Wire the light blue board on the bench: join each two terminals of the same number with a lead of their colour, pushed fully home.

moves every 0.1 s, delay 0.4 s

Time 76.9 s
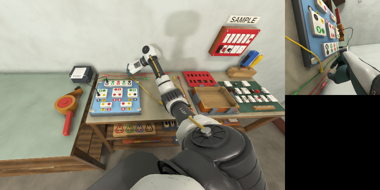C550 R486629405467583545417497445005t515532625i515561625m507544574r490540566l479539559e541599324 E462546

R500505494
R500502496
hold
hold
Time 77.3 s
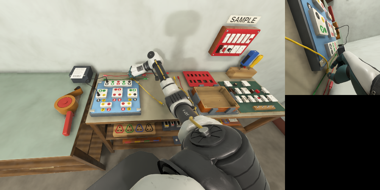C550 R487635404461583540414482453005t515532625i515561625m507544574r490540566l479539559e546600322 E462546

Rt500506499i500496500
hold
Rt500506500i500496500
Ri500496500
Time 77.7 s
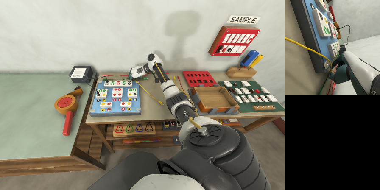C550 R488638403461583540414482453005t515532625i515561625m507544574r490540566l479539559e547602321 E462546

Rt500504500i500495500
Rt500502499i500498499
Rt501506498i501495498m500500498r500500498l500500498
Rt501507498i501494498m500500497r500500497
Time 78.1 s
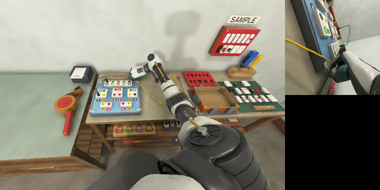C550 R488638403461583540414482453000t515537624i516558625m507544574r490540566l479539559e547602321 E462546

R500497499m500500497l501500497
R500495498m500500497r500500497l501501498
R500491498
R500486498
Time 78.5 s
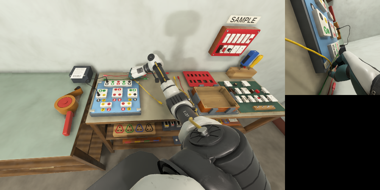C550 R488638403461583540414482453000t515538624i516556625m507544574r490540566l479539559e547602321 E462546

R500483499
R500487499i501494498m500500499r500501499l500500499
hold
hold
